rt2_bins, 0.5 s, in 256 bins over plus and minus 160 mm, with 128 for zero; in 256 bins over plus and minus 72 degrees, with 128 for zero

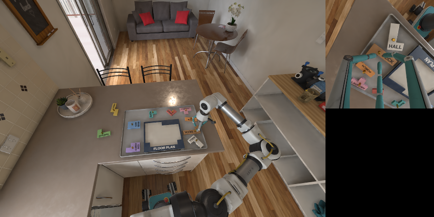R 487 -382 100, 0 0 -100, -5 100 0, 25, tips 0 -19 199, 16 9 200, -16 9 200. Base. Camera 86 -26 960, 59 -12 -80, -20 -98 -1

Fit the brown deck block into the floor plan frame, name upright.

0 130 128 101 128 128 128 219 128 128 128 128 128 128 128 128 128 128 128 128
